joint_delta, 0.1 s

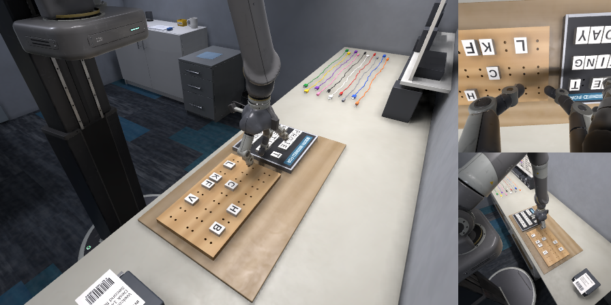R joints -6 60 8 105 -26 19 -50, 540 115 878, -1 2 -100, 25 97 2, 38, tips 0 -32 176, 30 124 157, 0 29 178, -30 124 157. Torso joints 977. Camera 755 -492 1373, -36 71 -60, 90 44 -2

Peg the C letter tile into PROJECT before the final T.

R493493469521581475620500t500500500i500499501m500499500r500500501
